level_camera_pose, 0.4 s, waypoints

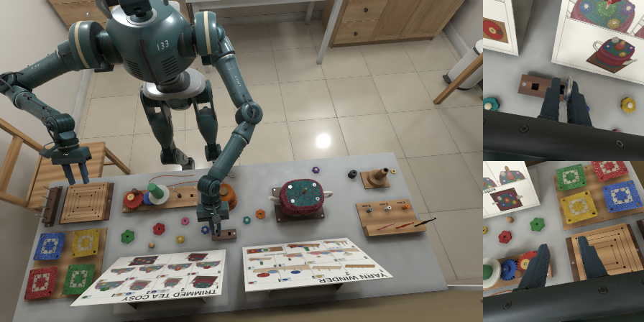R -604 828 334, 5 72 -69, -100 0 -7, 40. L -115 957 178, 5 83 -56, -100 0 -9, 11. Base. Camera 1052, -2 90 44, 100 2 0
R349707334505572431400500493040 L471739294505583444400500491011 B500500500

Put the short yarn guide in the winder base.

R349707333 L450741327505583444400500491000
